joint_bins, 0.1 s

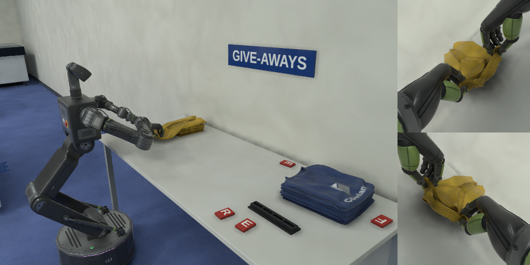R joints 58 43 -75 120 18 -63 64, 505 -76 46, 32 12 -94, 88 32 34, 0, tips 18 44 122, 23 60 126, 3 59 125, -13 53 122, -27 54 109. L joints 74 43 -94 122 17 -63 80, 495 68 46, 31 -12 -94, -90 29 -33, 0, tips 18 -47 121, 21 -61 126, 2 -56 124, -13 -52 122, -28 -54 109. Torso joints 344. Base. Camera -427 -2023 828, 52 79 -34, 83 -56 -3

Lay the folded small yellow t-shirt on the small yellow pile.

126 129 129 132 123 128 130 0 128 128 128 128 128 128 128 128 128 128 128 128 128 128 128 128 130 129 132 125 128 129 0 128 128 128 128 128 128 128 128 128 128 128 128 128 128 128 128 128 128 128
